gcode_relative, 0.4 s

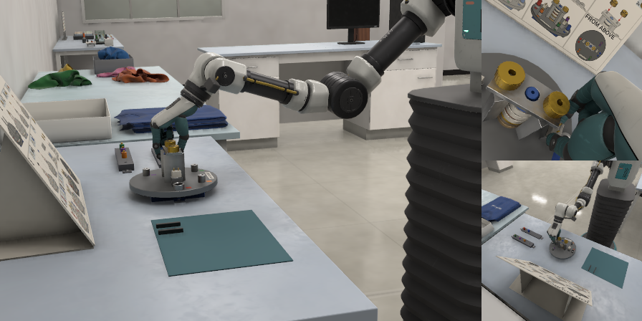R 656 -318 63, 3 3 -100, 98 -19 2, 4, tips 16 34 124, 15 61 125, 7 45 63, -10 43 56, -22 42 51. Base. Camera 1050 1013 407, -38 -89 -25, -92 40 -2

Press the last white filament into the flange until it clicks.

G91 G1 X0.2 Y-0.4 Z8.1 A0.0 B0.0 C0.0 S0.0
M100 (index) -0.2 -0.4 -1.1
